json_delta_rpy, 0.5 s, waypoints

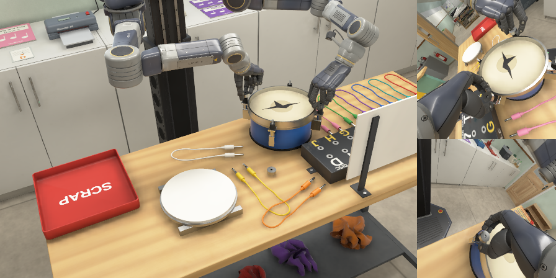R 350 58 134, 0 0 -100, -50 87 -1, 31, tips 15 24 125, 24 70 126, 7 71 126, -10 42 59, -22 40 53. L 538 216 134, 0 1 -100, 4 100 1, 20, tips 14 -30 123, 24 -65 125, 6 -65 125, -10 -40 63, -21 -39 56. Base. Camera 1361 -614 866, -71 37 -60, 50 86 -6

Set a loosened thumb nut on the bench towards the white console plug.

{"right": {"position": {"x": -2.3, "y": 0.0, "z": 0.8}, "rotation": {"roll": 0.2, "pitch": 0.1, "yaw": -42.2}, "grip": 0.33, "thumb": {"thumb_x": 0.1, "thumb_y": -0.6, "thumb_z": 0.0}, "index": {"index_x": -1.0, "index_y": -0.7, "index_z": 0.0}, "middle": {"middle_x": 0.0, "middle_y": 0.1, "middle_z": 0.0}, "ring": {"ring_x": 0.0, "ring_y": -0.9, "ring_z": 6.4}, "little": {"little_x": 0.4, "little_y": -1.0, "little_z": 5.0}}, "left": {"position": {"x": -1.7, "y": -1.0, "z": 0.7}, "rotation": {"roll": -0.4, "pitch": -0.4, "yaw": 43.2}, "grip": 0.05, "thumb": {"thumb_x": 3.0, "thumb_y": -15.7, "thumb_z": -4.6}, "index": {"index_x": -1.2, "index_y": 9.9, "index_z": -2.6}, "middle": {"middle_x": 0.0, "middle_y": 9.0, "middle_z": -2.8}, "ring": {"ring_x": 0.0, "ring_y": 0.0, "ring_z": -4.0}, "little": {"little_x": -0.1, "little_y": -1.0, "little_z": -2.9}}, "base": {"forward": -0.1, "left": -0.1, "turn_left": 0.0}}
